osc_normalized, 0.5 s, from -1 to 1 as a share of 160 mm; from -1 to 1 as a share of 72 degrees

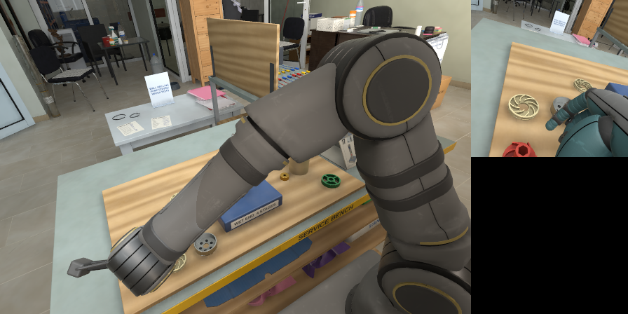R 366 346 845, 20 37 -91, 87 -49 0, 33, tips 13 7 105, 12 69 105, 6 37 62. Base. Camera 7 295 1273, 74 -37 -56, -49 -87 -7

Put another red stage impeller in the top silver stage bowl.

[0.039, 0.052, -0.140, 0.000, 0.000, 0.000, 0.45, 0.000, 0.014, 0.000, 0.000, -0.015, 0.001, 0.000, 0.000, 0.000, 0.000, 0.000, 0.000]
